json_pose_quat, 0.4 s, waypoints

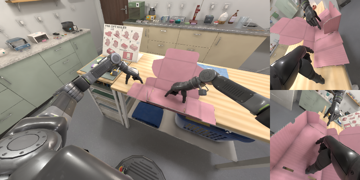R 536 -33 864, -8 2 -100, 6 100 1, 69, tips 15 -12 122, 15 100 125, 6 43 74, -10 40 66, -21 39 60. L 559 260 877, 8 -5 -100, -35 93 -8, 72, tips 15 12 123, 15 -105 123, 6 -44 75, -10 -40 66, -22 -39 59. Base. Head 24 44. Camera 97 35 1354, 61 29 -74, 41 -91 -2
{"right": {"position": [0.536, -0.033, 0.864], "rotation": [0.042, -0.029, -0.999, -0.008], "gripper": 0.069, "thumb": [0.015, -0.012, 0.122], "index": [0.015, 0.100, 0.125], "middle": [0.006, 0.043, 0.074], "ring": [-0.010, 0.040, 0.066], "little": [-0.021, 0.039, 0.060]}, "left": {"position": [0.559, 0.260, 0.877], "rotation": [0.035, -0.180, 0.982, -0.034], "gripper": 0.072, "thumb": [0.015, 0.012, 0.123], "index": [0.015, -0.105, 0.123], "middle": [0.006, -0.044, 0.075], "ring": [-0.010, -0.040, 0.066], "little": [-0.022, -0.039, 0.059]}, "base": [0.000, 0.000, 0.000], "head": [0.420, 0.769]}

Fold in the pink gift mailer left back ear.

{"right": {"position": [0.534, -0.036, 0.854], "rotation": [0.042, -0.031, -0.999, -0.001], "gripper": 0.055, "thumb": [0.015, -0.008, 0.123], "index": [0.017, 0.092, 0.127]}, "left": {"position": [0.609, 0.228, 0.861], "rotation": [0.036, -0.091, 0.995, -0.034], "index": [0.015, -0.107, 0.123], "middle": [0.006, -0.043, 0.075], "little": [-0.021, -0.039, 0.060]}, "base": [-0.001, 0.001, 0.000]}
